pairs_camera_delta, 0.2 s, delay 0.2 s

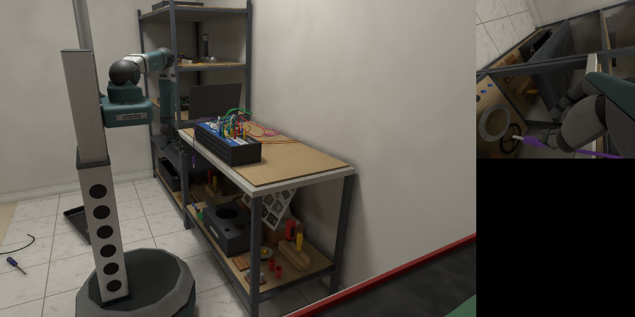R -316 -33 1830, 50 71 49, -36 -35 87, 12, tips 15 28 125, 15 66 125, 6 43 75. Base. Camera 1339, 0 -94 -35

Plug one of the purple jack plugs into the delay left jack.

position x=+8 y=+6 z=+6 rotation rx=-0.9 ry=+0.5 rz=+0.0 grip=-1 thumb thumb_x=+0 thumb_y=+0 thumb_z=+0 index index_x=+1 index_y=+0 index_z=+0 middle middle_x=-1 middle_y=+0 middle_z=+0 | base forward=+0 left=+0 turn_left=+0.0
